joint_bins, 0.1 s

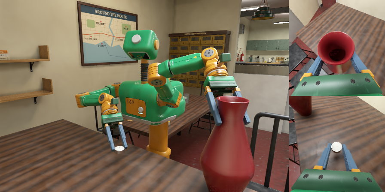R joints 83 14 -79 105 -123 55 36, 397 144 70, 38 69 -61, 88 -48 1, 36. L joints 125 1 68 93 93 82 -60, 331 510 234, 52 49 -70, 69 -72 0, 68. Torso joints 859. Camera 871 628 414, -77 -60 -22, -61 79 0

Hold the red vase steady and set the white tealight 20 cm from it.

127 113 124 117 125 124 127 104 128 128 128 129 128 128 127 205 129
